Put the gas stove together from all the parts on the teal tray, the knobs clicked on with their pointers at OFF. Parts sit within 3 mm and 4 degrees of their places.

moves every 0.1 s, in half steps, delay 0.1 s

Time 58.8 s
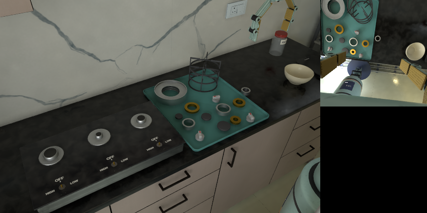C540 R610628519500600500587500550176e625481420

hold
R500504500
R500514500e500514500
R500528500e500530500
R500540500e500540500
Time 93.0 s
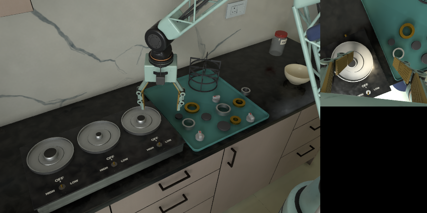C540 R497685472499600509600501499130e572526411

R596512535497482497500
R594514536498482496500
R596512538497480495500
R596510538497480495500
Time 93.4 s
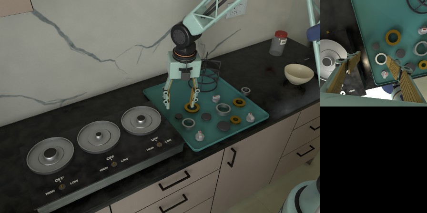C540 R518688480497600506599502514094e583523415

R595512539498482496500
R594512536499482494500
R594512536499480494500
R594512536498480496500
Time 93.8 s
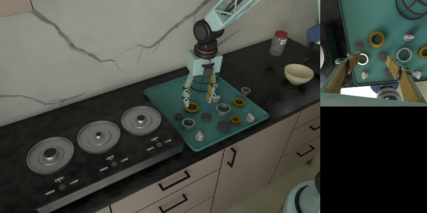C540 R539690488497600503596502529094e593522420

R596514538497478495500
R592518537498476493500
R581528533499480494500
R572534529499488494500
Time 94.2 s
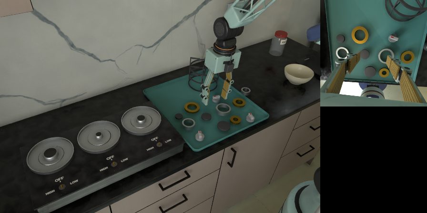C540 R559693496498600500589502545094e601522426

R549538519
R524534509
R507520504
hold
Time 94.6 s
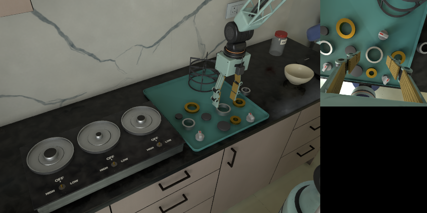C540 R570700500499600499587502550094e603524433

hold
hold
R500518500
R498534499
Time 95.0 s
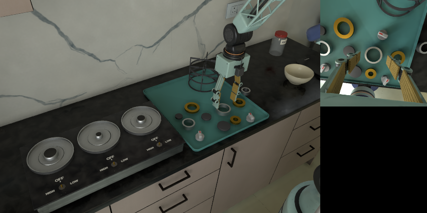C540 R570701500500600500587500550094e602525433

R497542500
R500536500
R499528502
R500520500
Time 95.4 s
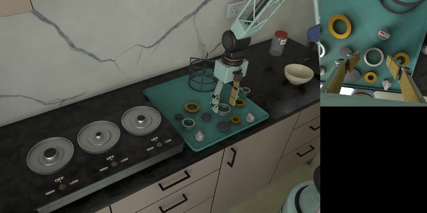C540 R570709500500600500587500550094e599528439

hold
hold
R500500500
R500500500500500500470
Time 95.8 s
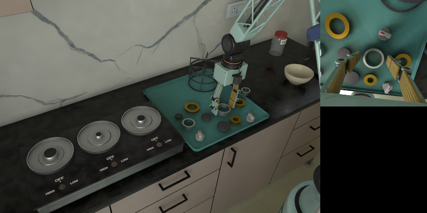C540 R570711500500600500587500550094e599529441

hold
hold
hold
hold
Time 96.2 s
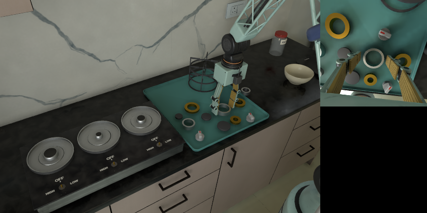C540 R570712500500600500587500550085e599529441

hold
hold
hold
R500500500500500500492
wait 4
R498482499
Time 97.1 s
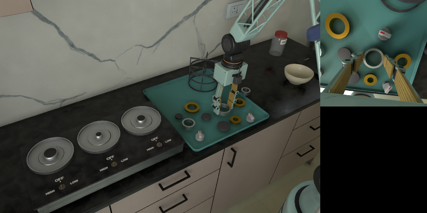C540 R570712500500600500587500550070e599529441

R493462496
R470446486
R441444474
R420450462
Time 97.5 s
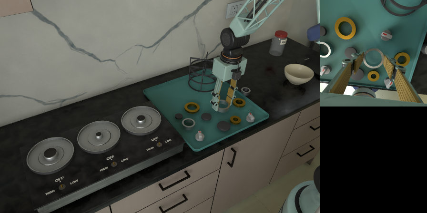C540 R566703498500600500587500549070e600526435

R411460457
R406468456
R405472455
R402476455
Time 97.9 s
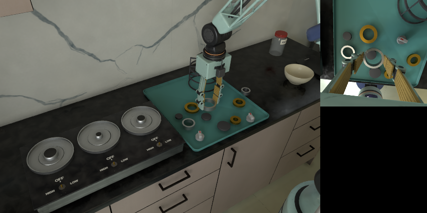C540 R546694489502600501587498550070e593523424

R400478454
R402478453
R403478454
R402480455
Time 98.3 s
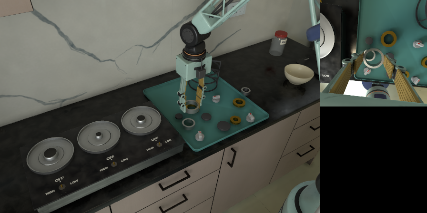C540 R525689479502600501587498549070e585523418

R400482454
R402482453
R400484454
R400486454
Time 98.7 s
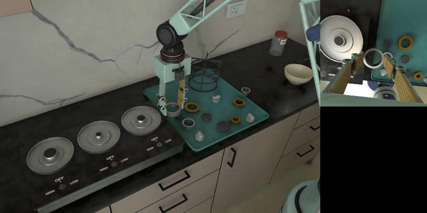C540 R504684469502600501587498549070e576525413

R400486454
R400486454
R400488454
R400490454
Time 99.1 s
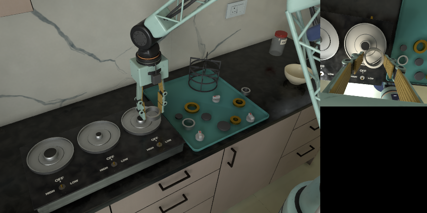C540 R482681459502600501587498550070e566528409

R400490454
R399492453
R400492454
R399494456
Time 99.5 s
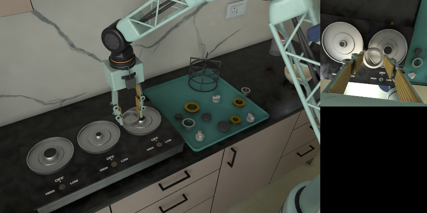C540 R458678447502600501587498549070e551535405

R400494454
R399496453
R400498454
R400498454
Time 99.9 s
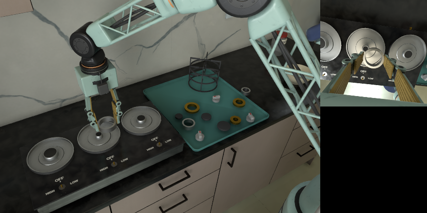C540 R439677438502600500587498550070e540541402

R399498456
R399500456
R399502453
R399504453
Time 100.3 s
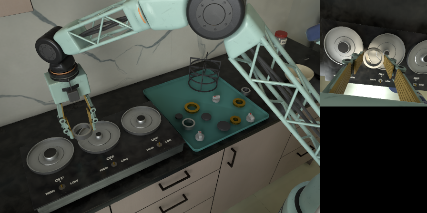C540 R418676428502600500587498550070e526552399

R400508454
R405518458
R415528461
R441536474
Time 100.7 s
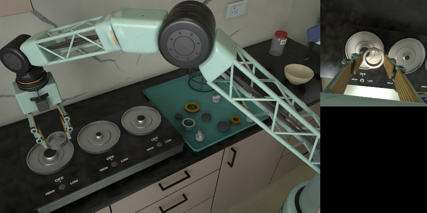C540 R397678418502600500587498550070e510567395

R467536486
R488522498
hold
hold
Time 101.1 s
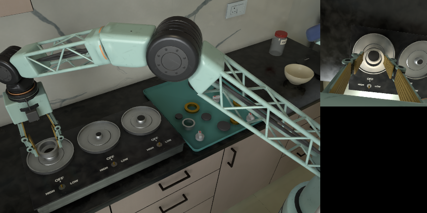C540 R391684415501600500587499550070e503576393

hold
R500510500
R500518500
R498520499
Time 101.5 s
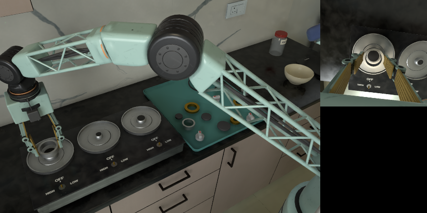C540 R391685415500600500587500550070e504575393

R500516500
R500514500
R500514500
R500514500
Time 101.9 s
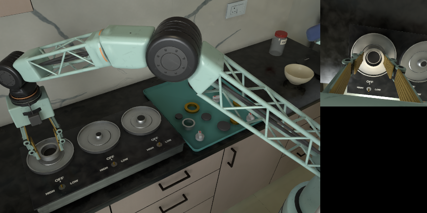C540 R391689415500600500587500550070e503576393

R500514500
R500508500
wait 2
R500502500500500500516
hold
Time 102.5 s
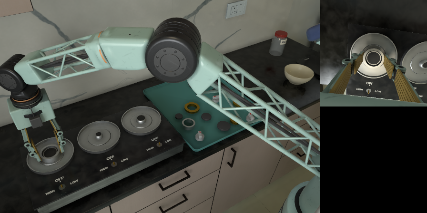C540 R391691415500600500587500550070e503577394

hold
hold
hold
hold
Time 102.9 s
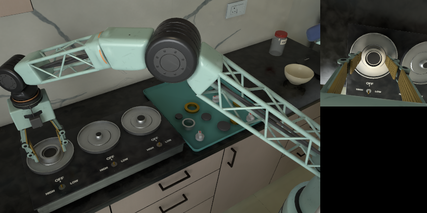C540 R391691415500600500587500550087e503577394

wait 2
R500482500
R505462504
R526448516
R550450528500502500483
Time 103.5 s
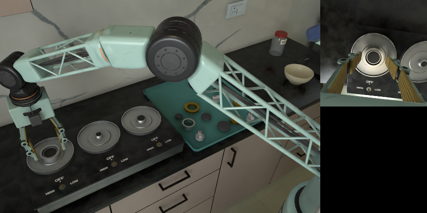C540 R391687415500600500587500550087e504576393

R572464539500512500500
R581482546500522500500
R587496551500524497500
R592500552500522497500
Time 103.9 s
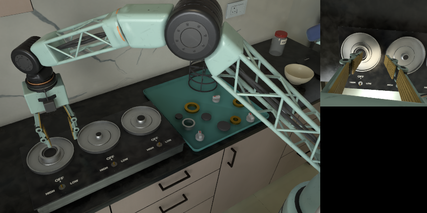C540 R405680423499600500591501542072e516562397

R594502552500522497500
R596502553500520497500
R593504554500518497500
R592504552501518496500
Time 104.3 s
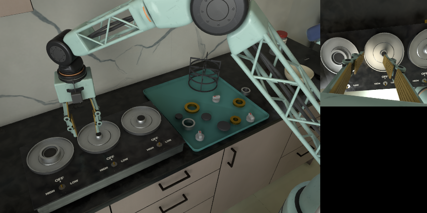C540 R425681435498600500596502526070e530549402

R592502552501520496500
R593504554501520496500
R593504554501520496500
R593504554501518496500
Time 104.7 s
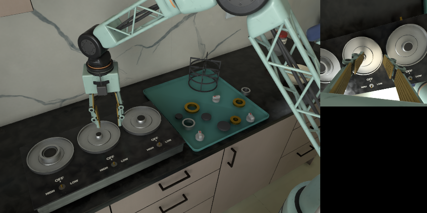C540 R446682446499600500599501512070e543541406

R593504554500518497500
R593504554500520497500
R592504552501520496500
R592504552501520496500
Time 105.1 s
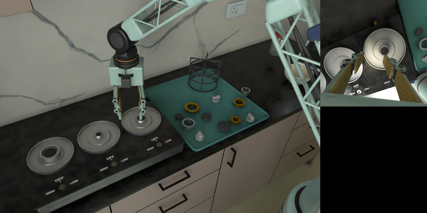C540 R466683458498600499600502497070e555534411

R593504554503520497500
R593504554503518497500
R593504554501518496500
R593504554501520496500
